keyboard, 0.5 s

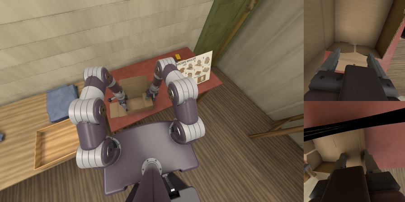R -26 829 457, -27 96 -4, 93 27 24, 52. L -247 823 402, 0 100 1, 24 1 -97, 79. Base. Camera 906, 0 89 46, 100 0 0

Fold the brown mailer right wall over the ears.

R> f22 w4 i15 e2 l7 x6 L> a1 r4
